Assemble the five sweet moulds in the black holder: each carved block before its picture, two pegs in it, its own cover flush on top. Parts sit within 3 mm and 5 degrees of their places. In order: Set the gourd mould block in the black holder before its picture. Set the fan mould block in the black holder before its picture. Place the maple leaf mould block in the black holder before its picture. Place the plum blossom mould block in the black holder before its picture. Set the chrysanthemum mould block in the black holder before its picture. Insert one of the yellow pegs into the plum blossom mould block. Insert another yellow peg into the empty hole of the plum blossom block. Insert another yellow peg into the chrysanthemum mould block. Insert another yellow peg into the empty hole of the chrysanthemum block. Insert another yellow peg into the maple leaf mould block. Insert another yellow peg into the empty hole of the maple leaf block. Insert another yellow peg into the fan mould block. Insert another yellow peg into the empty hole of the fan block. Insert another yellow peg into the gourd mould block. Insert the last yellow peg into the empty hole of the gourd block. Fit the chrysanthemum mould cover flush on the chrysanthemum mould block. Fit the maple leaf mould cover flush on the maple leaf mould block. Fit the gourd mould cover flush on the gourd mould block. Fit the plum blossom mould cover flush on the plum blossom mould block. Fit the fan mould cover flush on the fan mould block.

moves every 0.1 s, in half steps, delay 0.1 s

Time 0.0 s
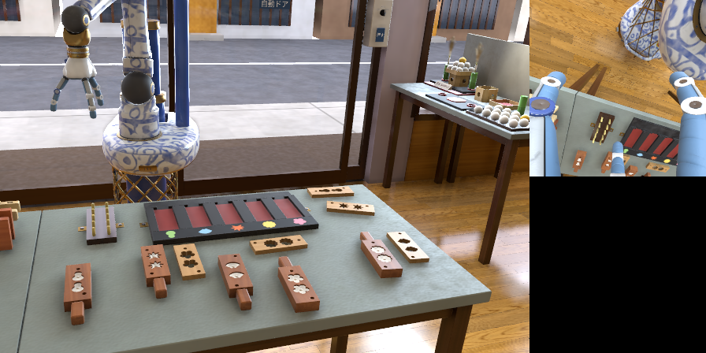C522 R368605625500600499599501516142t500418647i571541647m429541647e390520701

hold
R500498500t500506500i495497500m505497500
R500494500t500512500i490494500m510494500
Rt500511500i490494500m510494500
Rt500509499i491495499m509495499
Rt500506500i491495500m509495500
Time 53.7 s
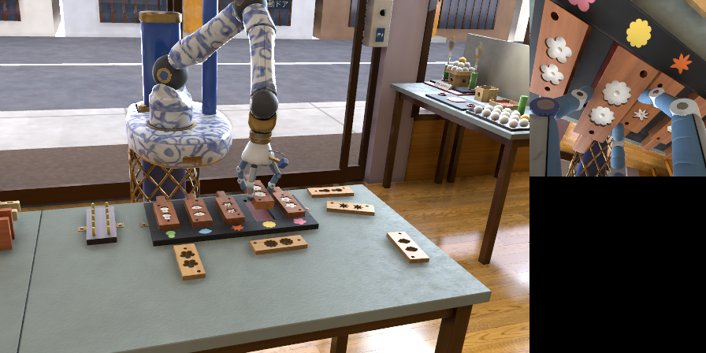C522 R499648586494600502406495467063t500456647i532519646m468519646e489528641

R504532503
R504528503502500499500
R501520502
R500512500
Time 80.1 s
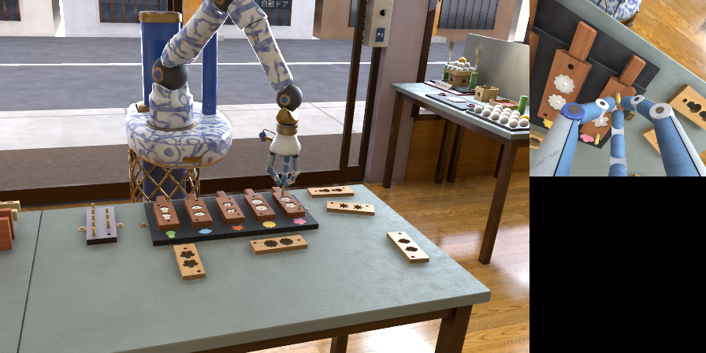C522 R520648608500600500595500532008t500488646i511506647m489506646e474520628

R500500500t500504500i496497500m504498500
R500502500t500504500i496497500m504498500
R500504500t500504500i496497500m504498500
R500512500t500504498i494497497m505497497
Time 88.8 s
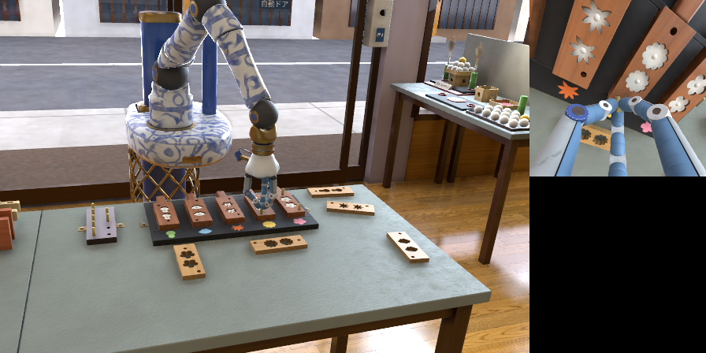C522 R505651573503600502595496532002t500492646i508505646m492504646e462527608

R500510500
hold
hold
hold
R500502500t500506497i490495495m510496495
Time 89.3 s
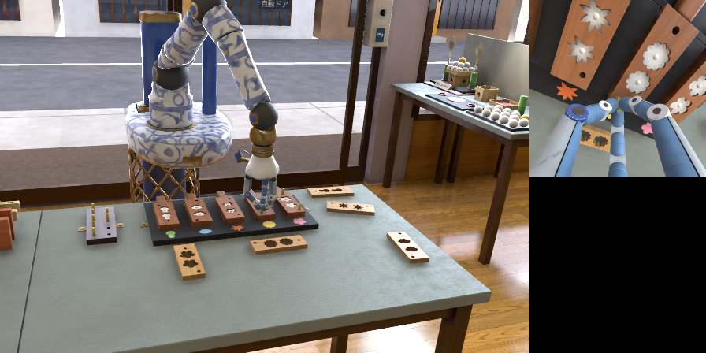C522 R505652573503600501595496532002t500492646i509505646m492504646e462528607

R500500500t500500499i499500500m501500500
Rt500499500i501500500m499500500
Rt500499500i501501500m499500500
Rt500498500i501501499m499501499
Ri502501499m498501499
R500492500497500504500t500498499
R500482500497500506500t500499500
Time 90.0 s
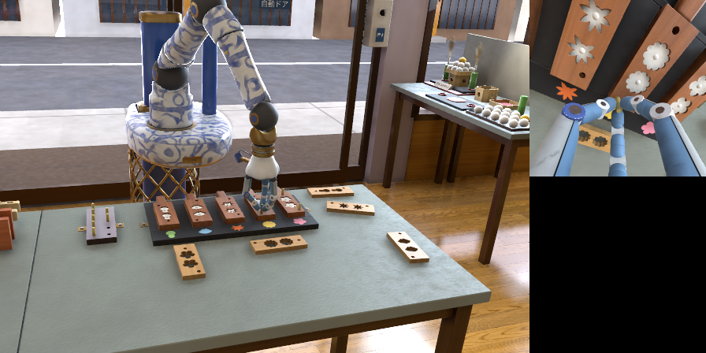C522 R505652573503600501595497532008t500489646i511506646m489506646e462528607

R499476503t500498500
R499478503499500503500t500498501i500500501m499501501
R499486503
Ri500500501
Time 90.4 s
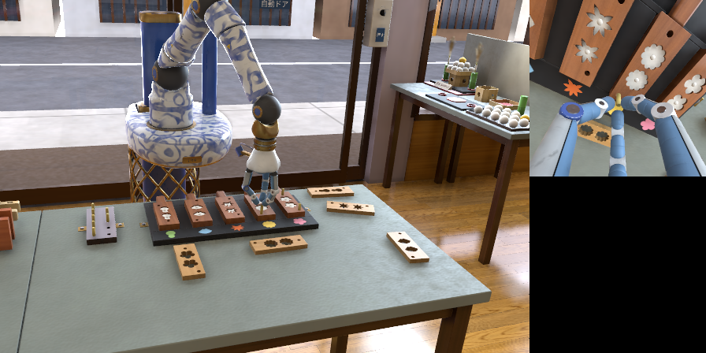C522 R505648574500600500595500532011t500487646i512507646m488507646e463526610

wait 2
Rt500505500i495498500m504498500
R500498500
Rt500505500i495497500m505497500
R498500501t500505500i495497500m505497500
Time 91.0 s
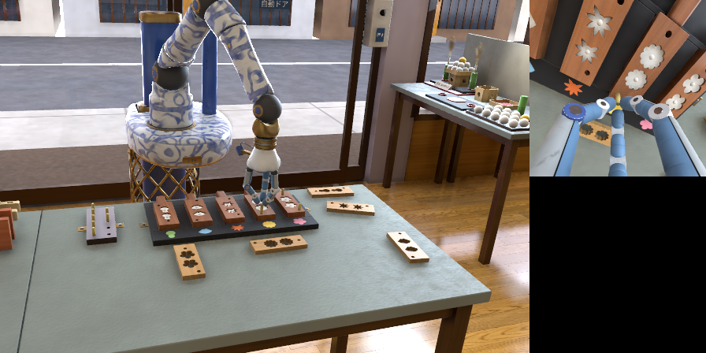C522 R505648574500600500595500532006t500490647i509506647m490506647e463525611

R498502501t500505500i495497500m505497500
R500504500t500502499i497498498m503498498
R500512500t500505497i493496496m506496496
R500518500m507496496
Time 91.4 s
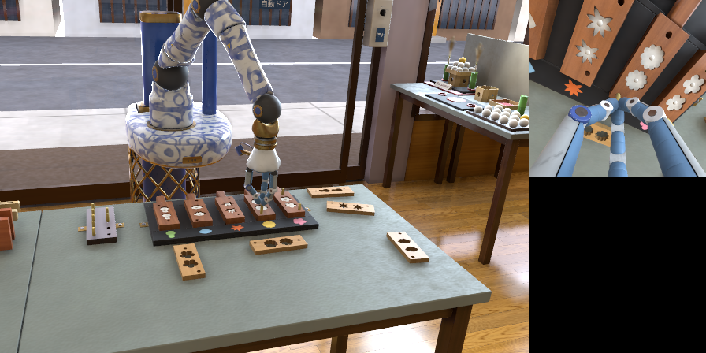C522 R505648574500600500595500532000t500492647i507504648m493504648e463525611

R500522500i493496497
R500526500t500505498
R500532500t500508497i491494495m508495496
R498530501
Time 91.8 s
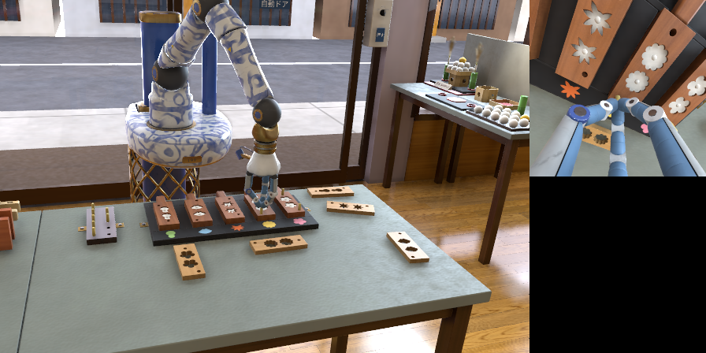C522 R505651574500600500595500532000t500493647i506504647m494503646e464527609

R496528502
hold
hold
R496514502t500504498i495498498m504498499
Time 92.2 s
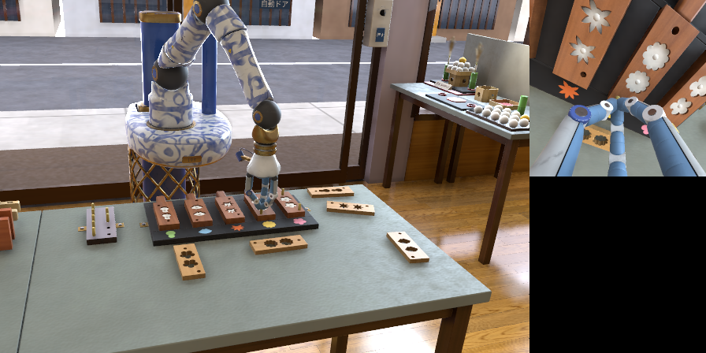C522 R505652574501600499595500532000t500493647i506502646m495502645e464528609

R496500500t500501500i500500501m501500500
R493488499t500499500i501500500m499500500
R484480499t500498500i502500500m499501500
R452476498t500496499i503502499m497502499
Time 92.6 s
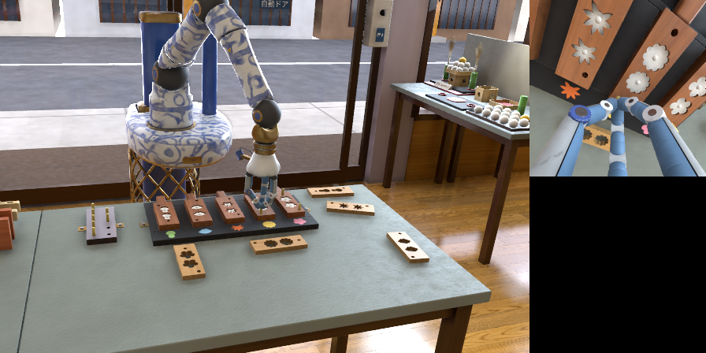C522 R505651574500600500595500532000t500492648i507502647m494503646e464527610

R417480496t500494499i506505499m493504500
R395488494m495504501
R385496492m496503501
R384500493
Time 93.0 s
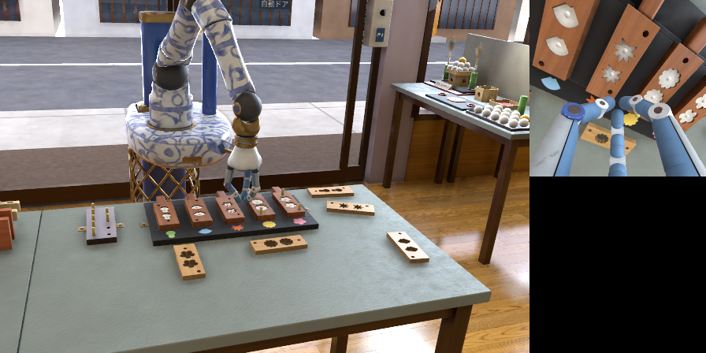C522 R490647573500600500595500532010t500486647i511506646m489506646e454521611

R384500493
R384500493
R385500492
R384498493
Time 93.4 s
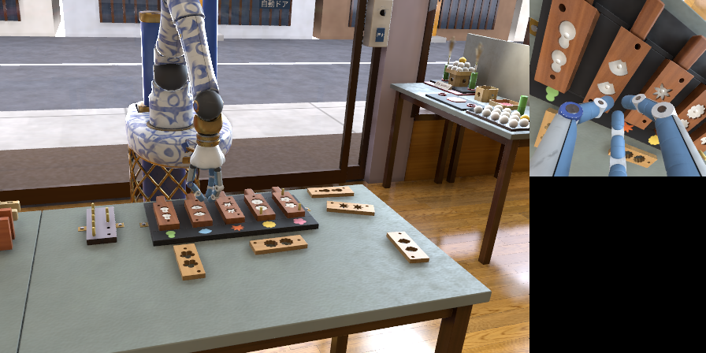C522 R465647571500600499595500533014t500485647i513507646m488507646e441517610

R384498493
R384500493
R385500492500500500500
R383500491
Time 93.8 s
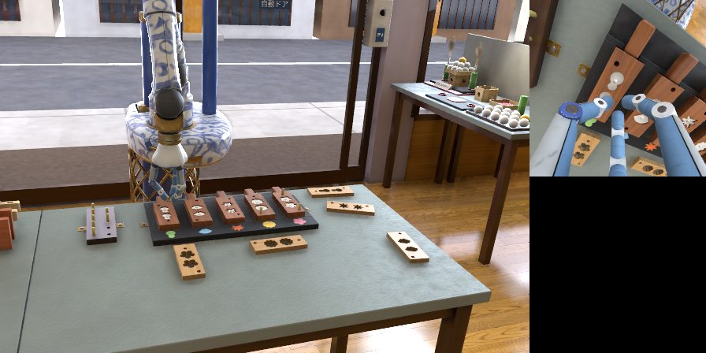C522 R440647569500600499595500532014t500485647i513507646m488507646e427515611

R384500493
R385504492
R390512492
R406528492
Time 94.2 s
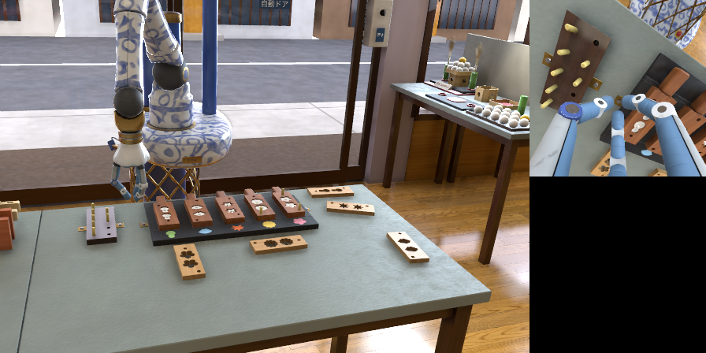C522 R416647567500600499595500533014t500485647i513507646m488507646e413516612

R432544495
R465544498
R488532499
R500520500
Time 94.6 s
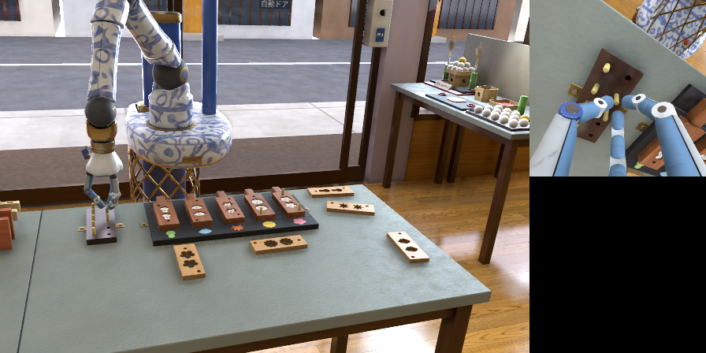C522 R401655566500600500595500533014t500485647i513507646m488507646e403521608

R502510499
hold
R501500502
hold
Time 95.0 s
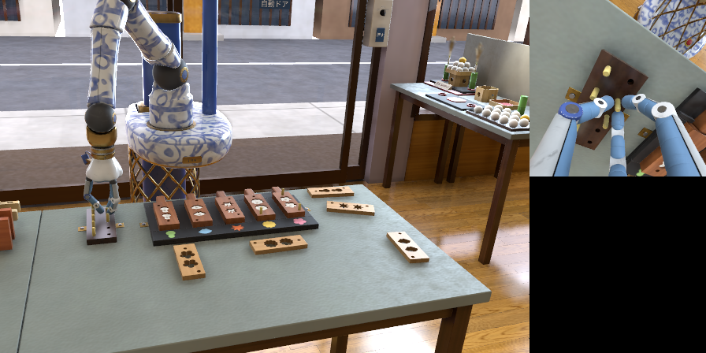C522 R401657566500600499595500532014t500485647i513507646m488507646e403523606

hold
Rt500503500i498500501m501499501
Rt500505500i496498501m503498501
Rt500505500i496498500m504498500
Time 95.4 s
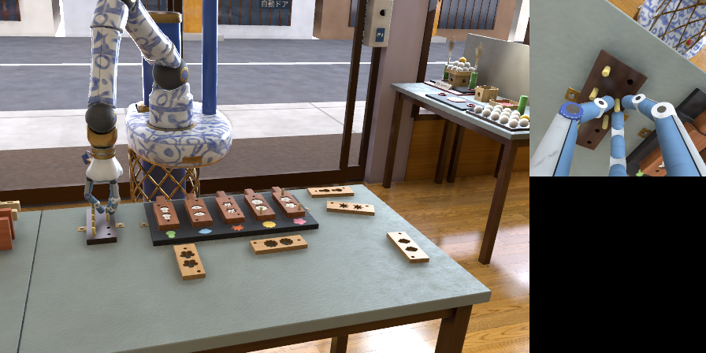C522 R401657566500600499595500532013t500486647i513507647m488507646e403523606

Rt500505500i494497500m505497500
Rt500505500i494497500m505497500
Rt500503498i495497497m504498497
Rt500508495i488493492m512494492
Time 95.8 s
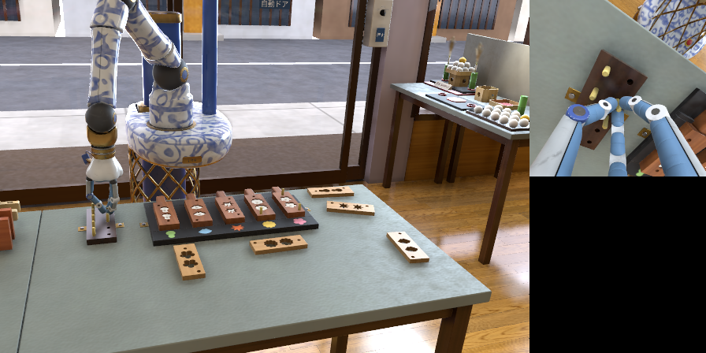C522 R401657566500600499595500532005t500491648i509505648m491505648e404523606

Rt500514491i482490486m518490486
R500498500t500515491i481490486m519489487
R500488500t500514492
R503474501m518490488
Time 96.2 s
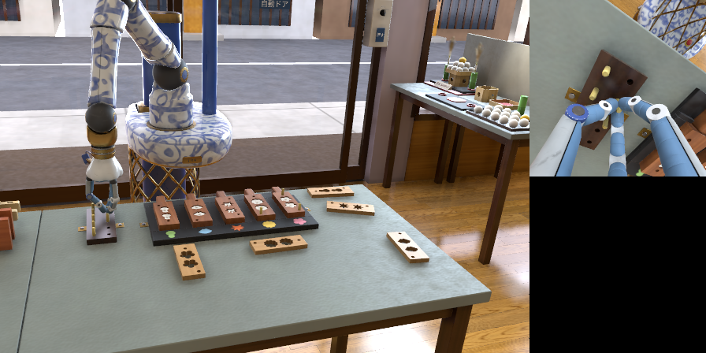C522 R401657566500600499595500532002t500492646i508504646m491504646e404523606

R512452505i482490488m518491488
R525436509
R555442519
R583460529502500499500
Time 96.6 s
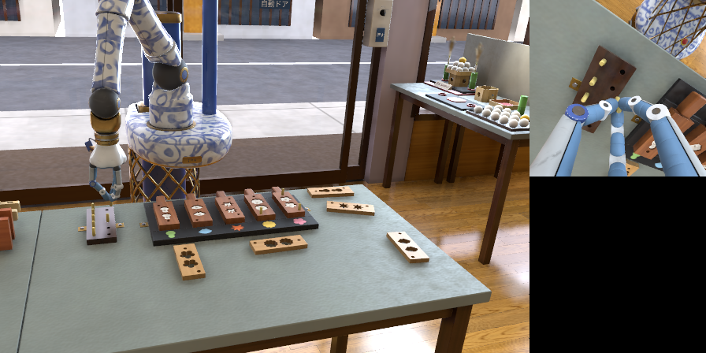C522 R403648567500600499595501532002t500492646i508504646m491504646e406517612

R597480535e560474521
R600492536
R603498537
R603500537
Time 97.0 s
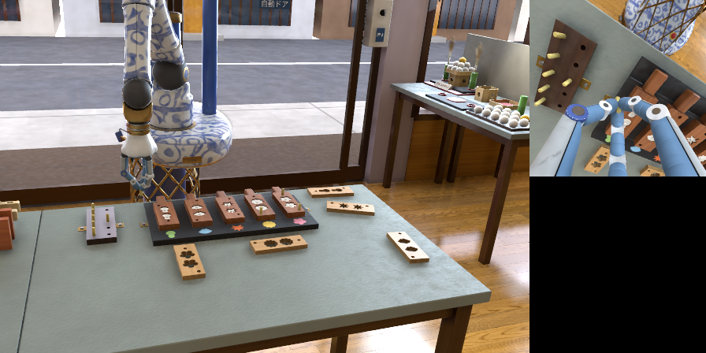C522 R425643575500600499595500532002t500492646i508504646m491504646e418511618

R603500537
R600502536
R600500536500500500500
R602500535
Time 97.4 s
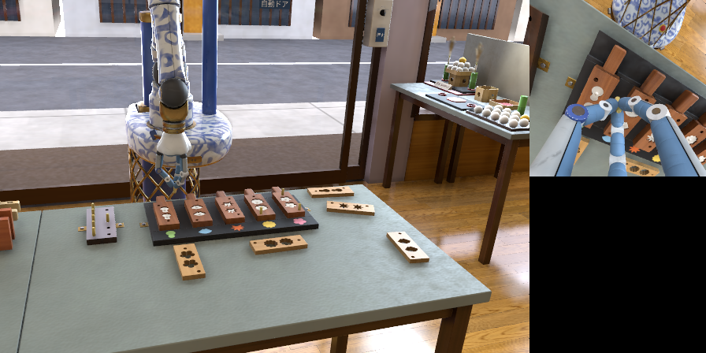C522 R447643583500600500595500532002t500492646i508504646m491504646e429509620

R603500537
R603500537
R602500535
R603500537
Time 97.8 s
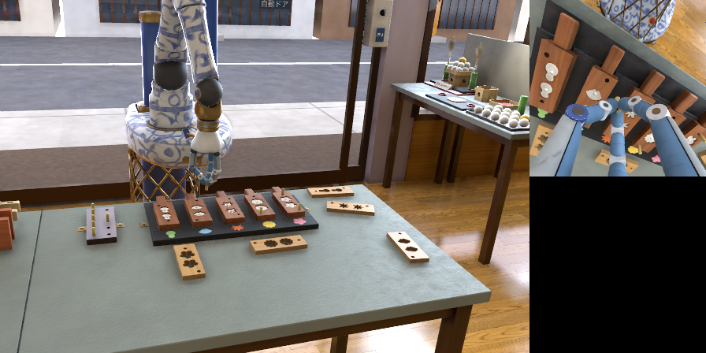C522 R468643591499600500595501532002t500492646i508504646m491504646e441509622

R603502537
R599504534
R594510533
R581518530
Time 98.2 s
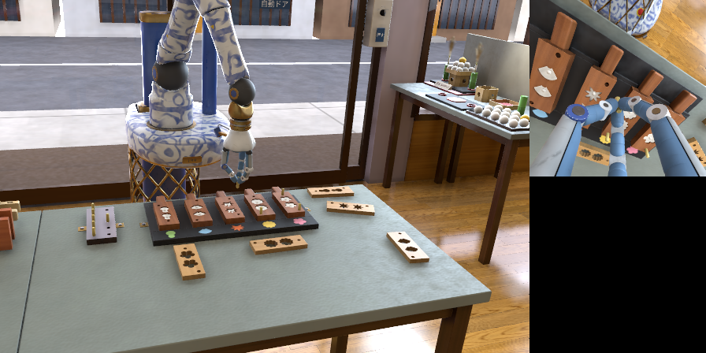C522 R490644598500600500595501532002t500492646i508504646m492504646e453511624

R552522518
R522522507
R505514502
R501508502i481491488m519492488
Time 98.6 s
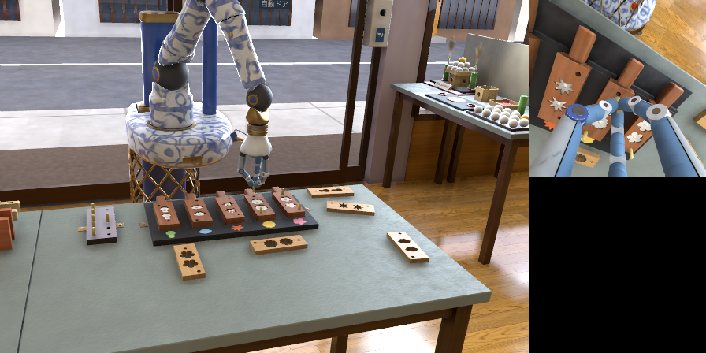C522 R499648602500600500595500532002t500492646i508504646m492504646e461515623

hold
hold
hold
R497506499504500495500
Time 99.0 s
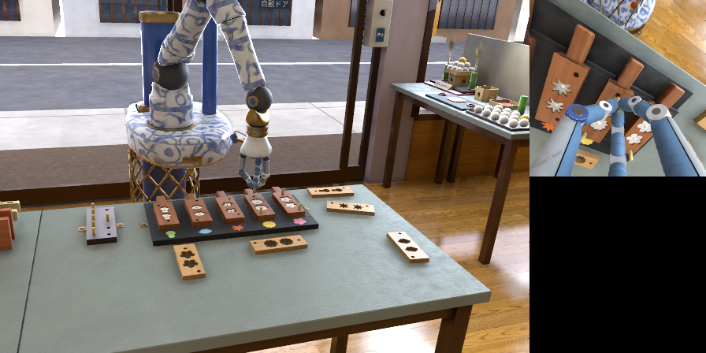C522 R499649602500600500595500532002t500492646i508505646m492505646e462516623

R497514499507500492500
R496512497505500493500
R499508498
R500508500
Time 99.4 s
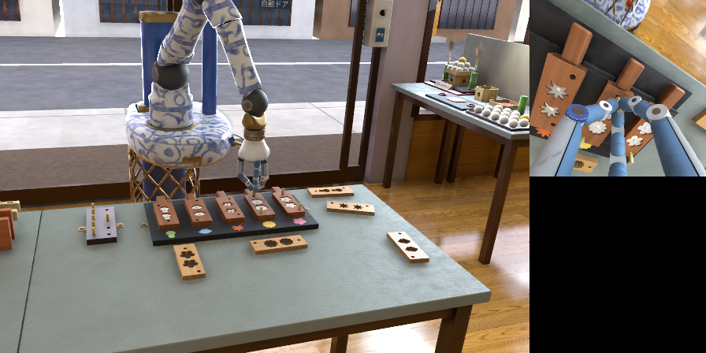C522 R499651602504600503595495532002t500492646i508505646m492505646e460517619

R500508500
R500508500
R500512500
R500510500
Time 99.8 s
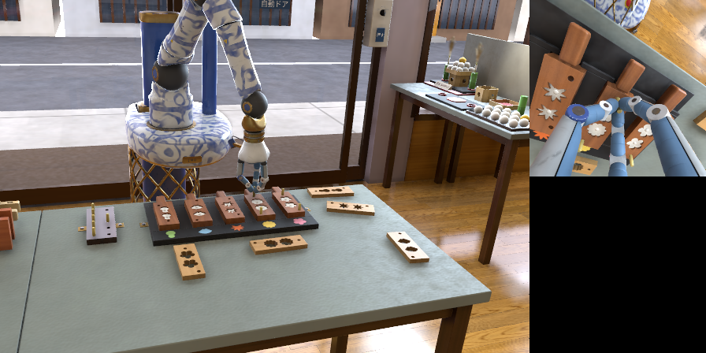C522 R499652602504600503595495532002t500493646i508505646m492505646e461518618

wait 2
R500502500t500506497i490495494m510495495
Rt500499500i499500500m501500500
R500500500i501500500m499500500
Rt500499500i501501500m499501500
Rt500498499i501501499m499501499
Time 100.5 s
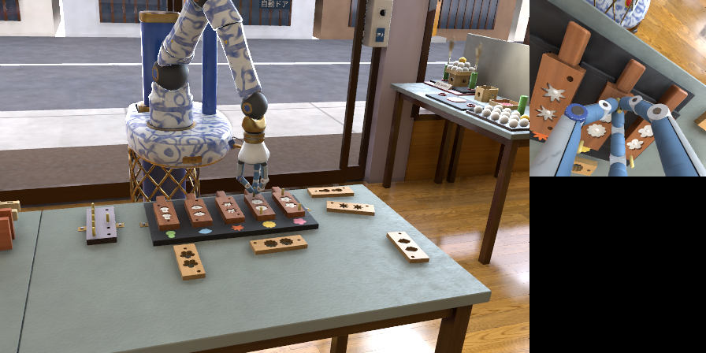C522 R499653602504600503595495532005t500491646i510506647m490506647e461518618

Rt500497499i502501499m498501499
R500492500496500505500
R500482500493500508500t500499500
R502476504495500507500t500499501
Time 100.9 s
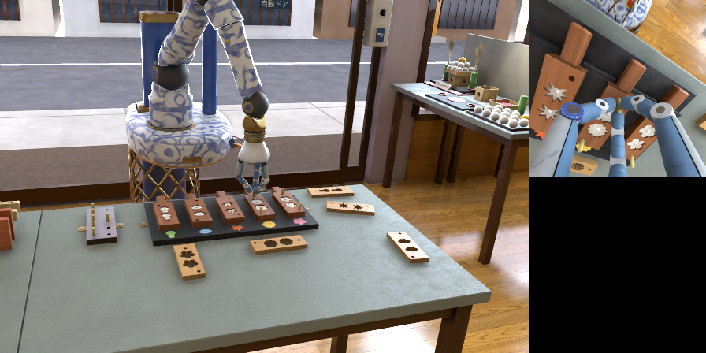C522 R499652602502600502595497532010t500488645i512507646m489507646e462518619

R502478504497500504500t500498501
R501486502t500498501m499500501
hold
hold
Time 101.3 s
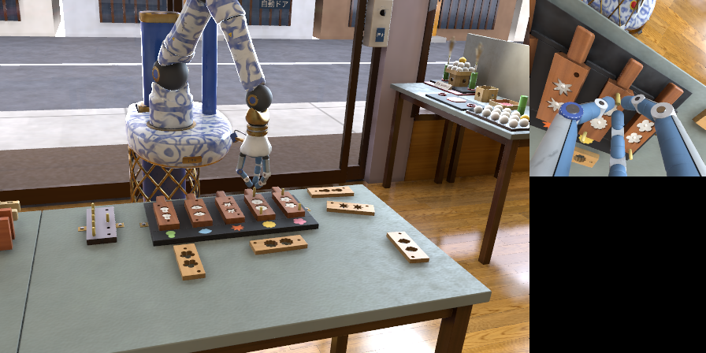C522 R499648602500600500595500532011t500487646i512507646m488507646e462515624

hold
Rt500504500i497498500m505498500
R500498500
Rt500504501i496498501m505498500
R500500500t500504500i496498500m505497499
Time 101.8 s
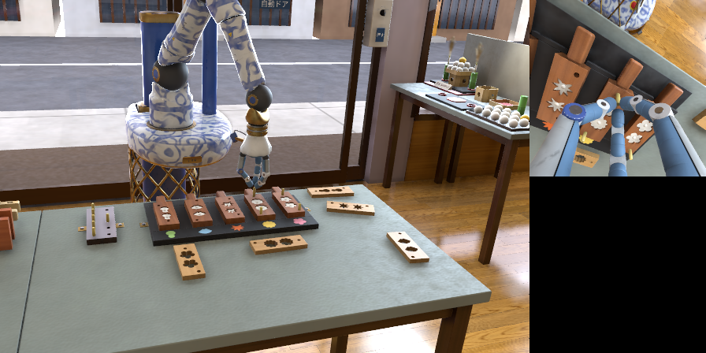C522 R499648602500600500595500532006t500490646i510505646m491506647e462515624

R500502500t500505500i496498500m505497500
R500504500t500505500i495497500
R500512500t500503499i496498498m504498498
R500518500t500505497i493496496m506496496
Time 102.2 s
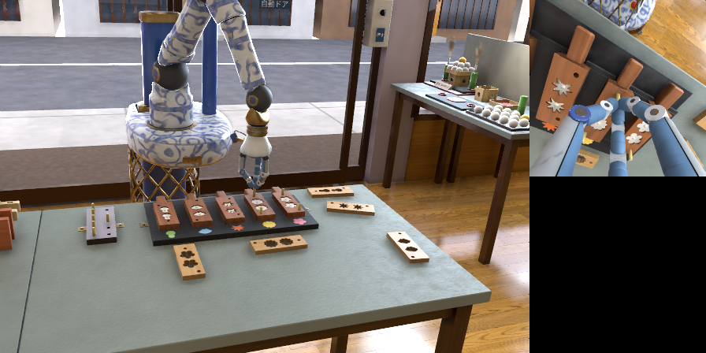C522 R499649602500600500595500532000t500493648i508504648m493504648e462516623

R500522500t500506497i493496496m506496496
R499526498t500507497i491496496m507495497
R499530498
R497530499
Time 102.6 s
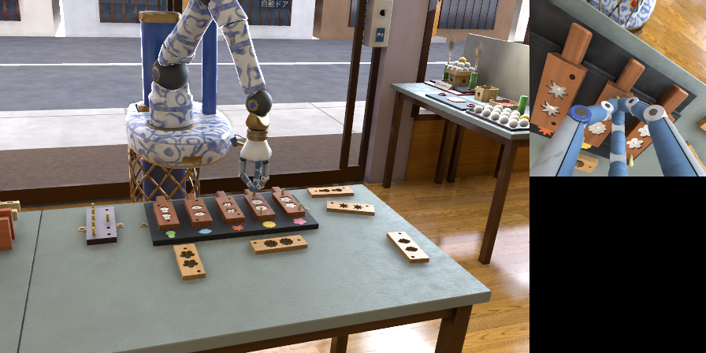C522 R499652602500600500595500532000t500494647i507502647m496503646e464517622

R498530501m507495496
hold
hold
R498514501t500503499i495498498m504498499
R498500501t500500501i499500500m500500501
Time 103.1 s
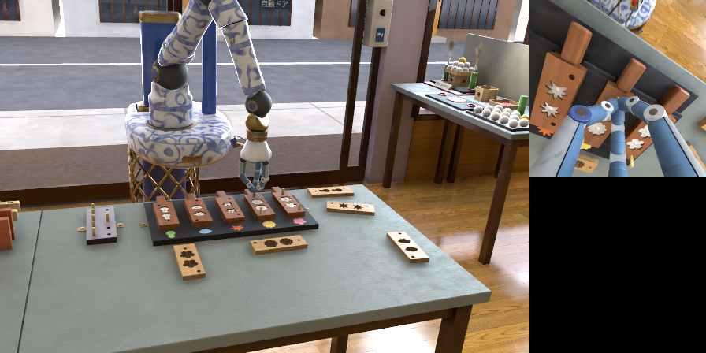C522 R499652602501600499595500532000t500494647i507503647m495503645e464518622

R495490498t500499500i501500500m499500500
R487482496t500498500i502501500m499500500
R462478484t500497499i503502500m497501499
R437480470t500493499i506504500m493503500
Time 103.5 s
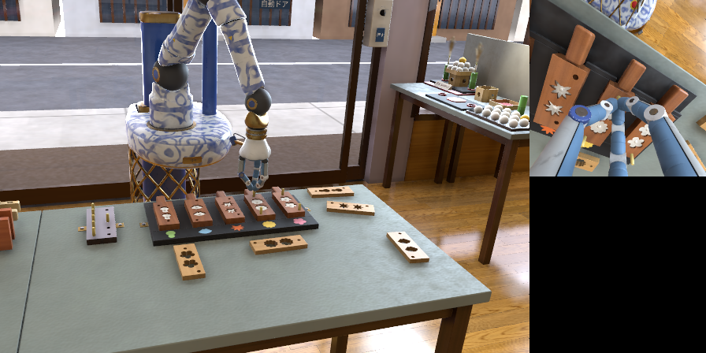C522 R498650602500600500595500532000t500492647i508503647m494504646e462516622

R416488460i505504500
R405494457m495503501
R401498457
R403498456i500501500
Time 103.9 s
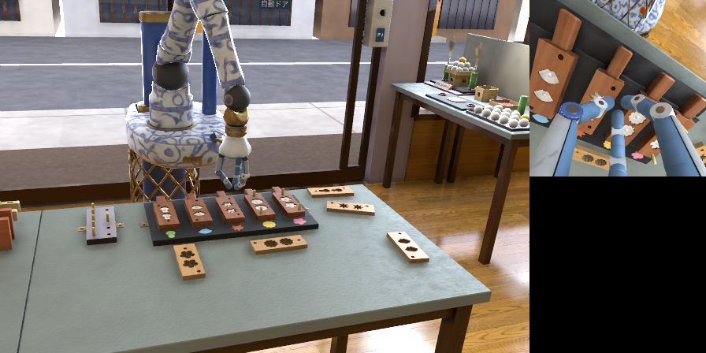C522 R482647594501600500595500532012t500486646i513507647m488507646e451513620

R402500454e449496484
R403500456e450500486
R403500456e447502485
R403500456e444504484
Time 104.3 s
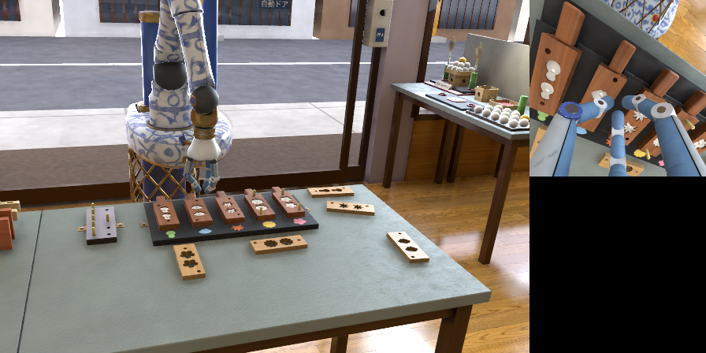C522 R461647585500600500595500533014t500485646i513508647m488507647e439512616

R403500456e444506484
R402500454e443508485
R402500454500500500500e443510487
R403500456
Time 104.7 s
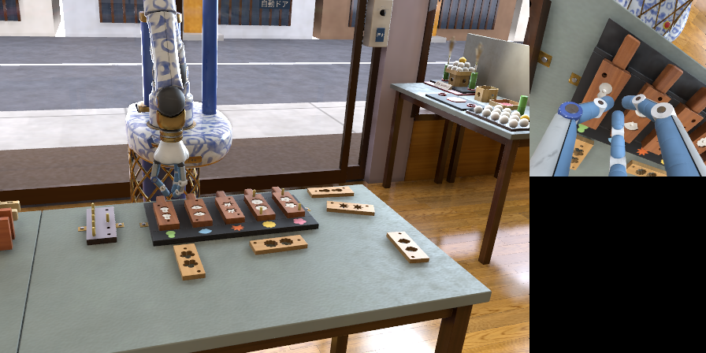C522 R441647575500600500595500533014t500485646i513508647m488507647e427513613

R405500457
R405500455
R403504456
R408514458
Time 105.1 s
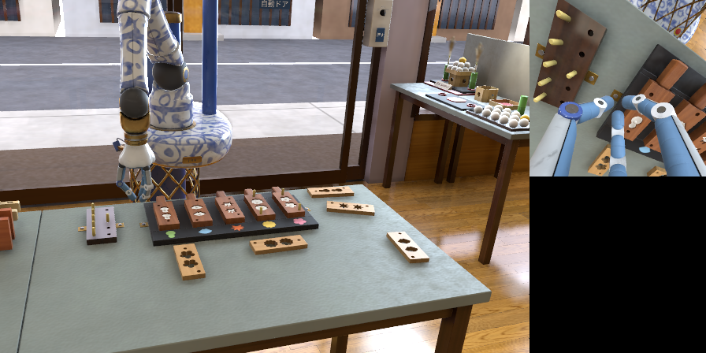C522 R420647565501600500595499533014t500485646i513508647m488507647e414516611

R429530467
R452544477
R477542490
R494530497
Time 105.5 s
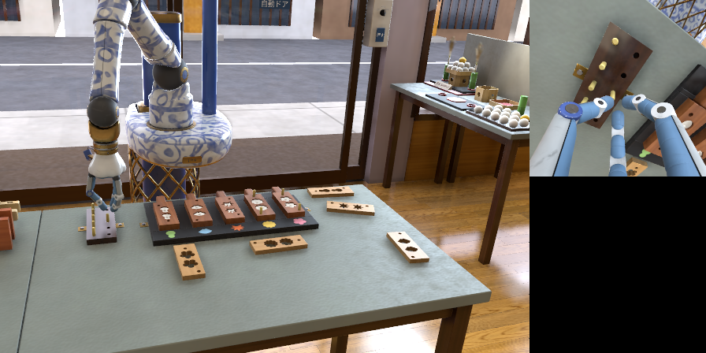C522 R405653558500600500595500533014t500485646i513508647m488507647e405523605

R500516500
R500508500
hold
hold
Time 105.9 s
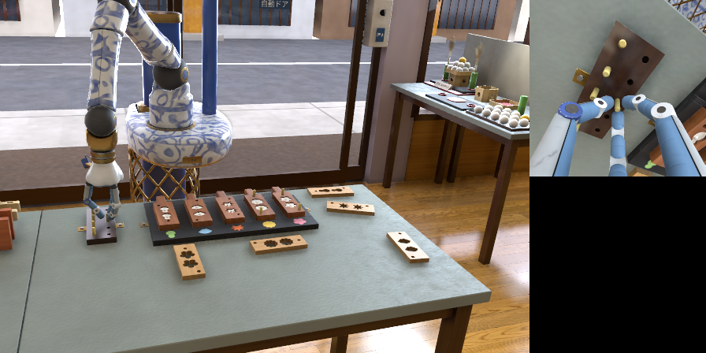C522 R404657557500600500595500533014t500485646i513508647m488507647e404526603

hold
Rt500505500i495497500m504497500
hold
Rt500505500i495497500m505497500
Rt500505500i495497500m505497500
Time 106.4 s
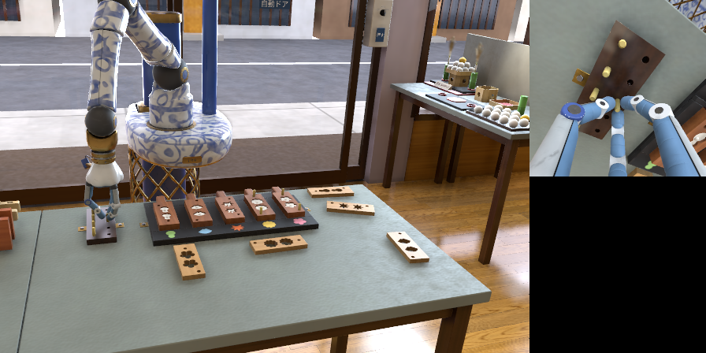C522 R404657558500600499595500532007t500489647i510506647m490506647e404526603

Rt500503498i495497497m505497497
Rt500508495i488493492m512493492
Rt500513491i482489486m518490486
Rt500514492i481489487m519490487
